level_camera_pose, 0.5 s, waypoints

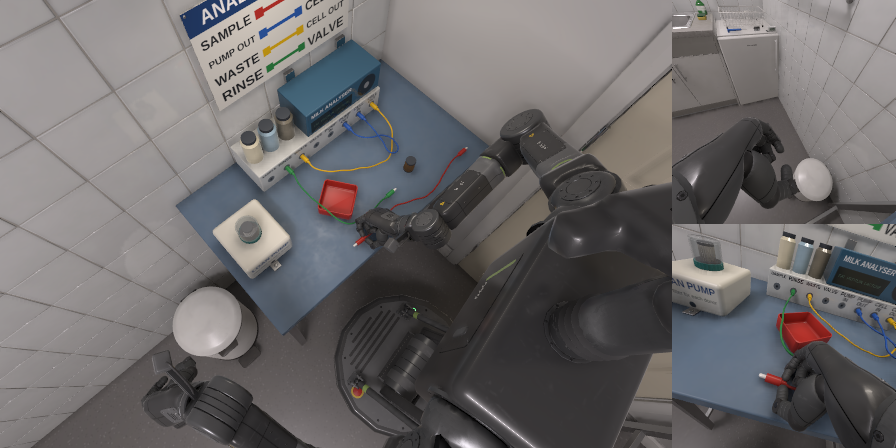R 86 962 350, -34 92 -20, -58 -4 82, 0, tips 18 35 106, 19 56 108, 6 43 74, -10 40 66, -22 39 60. L -295 758 12, -25 80 55, 78 -17 60, 9, tips 18 -30 107, 17 -65 108, 6 -44 74, -10 -40 66, -21 -39 60. Base. Camera 958, 1 93 38, 100 -1 0
R521740337466592480442496582000t500500500i500500500m500500500r500500500l500500500 L426690253475580555578483560009t500500500i500500500m500500500r500500500l500500500 B500500500

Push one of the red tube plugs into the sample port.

R515729340463592483457500591000t500505497i501494496m500500497r500500497l501500497 L426690253475580555578483560010t500501500r500499500l501500499
